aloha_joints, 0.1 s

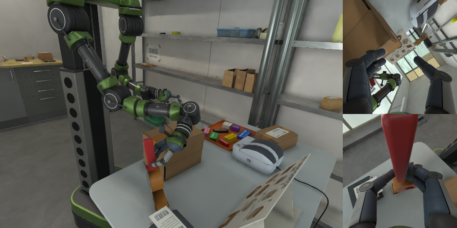R joints -4 29 66 -57 -98 -148, 555 -336 218, -57 -43 -70, -61 79 1, 16, tips 0 -16 145, 12 17 145, -12 17 147. L joints -23 -36 121 -109 -31 -30, 447 129 257, 85 -33 -42, 53 56 64, 60, tips 0 39 146, 12 -38 147, -12 -38 147. Torso joints 658. Base. Camera 848 -861 666, -37 85 -39, 91 41 4
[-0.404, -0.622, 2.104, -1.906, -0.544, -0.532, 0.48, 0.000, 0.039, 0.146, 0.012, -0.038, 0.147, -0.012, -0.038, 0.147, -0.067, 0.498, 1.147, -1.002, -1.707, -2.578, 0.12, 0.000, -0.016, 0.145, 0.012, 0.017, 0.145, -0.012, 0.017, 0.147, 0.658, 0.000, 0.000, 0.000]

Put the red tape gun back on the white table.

[-0.403, -0.621, 2.103, -1.907, -0.544, -0.531, 0.48, 0.000, 0.039, 0.146, 0.012, -0.038, 0.147, -0.012, -0.038, 0.147, 0.002, 0.354, 1.399, -0.918, -1.661, -2.614, 0.01, 0.000, 0.013, 0.130, 0.012, -0.008, 0.134, -0.012, -0.007, 0.135, 0.658, 0.000, 0.000, 0.000]
